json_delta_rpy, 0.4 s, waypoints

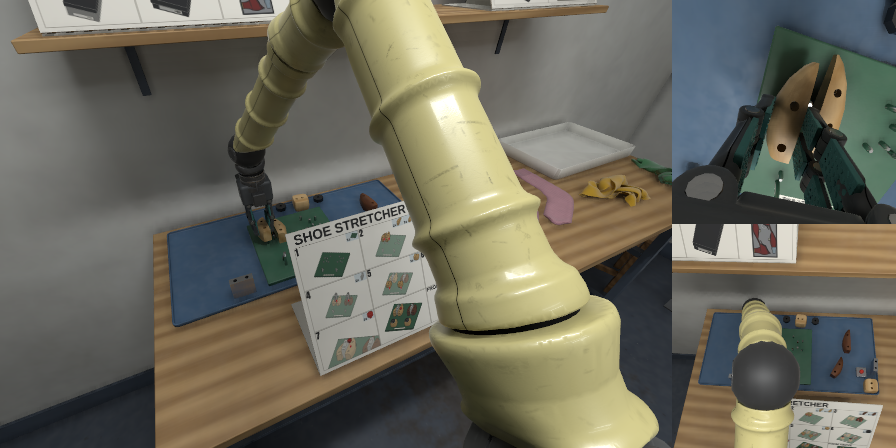R 820 -214 78, 0 0 -100, -10 -99 0, 30. Base. Head -31 39. Camera 124 -44 639, 66 -40 -63, -51 -86 0

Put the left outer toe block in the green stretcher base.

{"arm": {"position": {"x": 0.2, "y": -1.3, "z": -1.4}, "rotation": {"roll": -0.3, "pitch": 0.0, "yaw": 0.0}, "grip": 0.01}, "base": {"forward": 0.1, "left": 0.0, "turn_left": 0.0}}
